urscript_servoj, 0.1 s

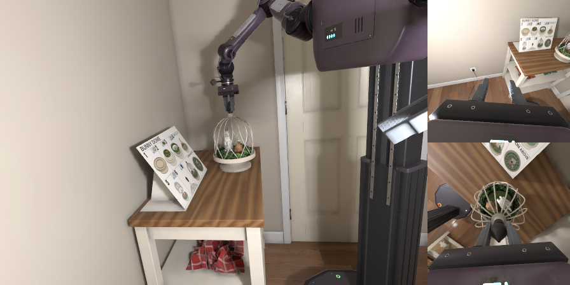R joints 20 126 -63 108 -44 21 -107, 229 -596 322, 1 0 -100, 31 -95 0, 31. L joints 13 117 -61 130 12 20 -112, 388 288 356, 54 -62 -57, -75 -66 0, 44. Torso joints 930. Base. Camera 746 500 448, -34 -91 -24, -92 37 -12
servoj([0.3543, 2.1957, -1.1070, 1.8836, -0.7610, 0.3679, -1.8664]) # right
rq_move(183) # right
servoj([0.2235, 2.0362, -1.0601, 2.2713, 0.2022, 0.3494, -1.9522]) # left
rq_move(152) # left
set_torso([0.930])
set_base([0.000, 0.000, 0.0000])

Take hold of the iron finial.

servoj([0.4595, 2.1695, -1.1343, 1.8807, -0.8526, 0.3359, -1.4335]) # right
rq_move(255) # right
servoj([0.2260, 2.0417, -1.0610, 2.2740, 0.2035, 0.3516, -1.9492]) # left
set_torso([0.929])
set_base([0.000, 0.000, 0.0002])
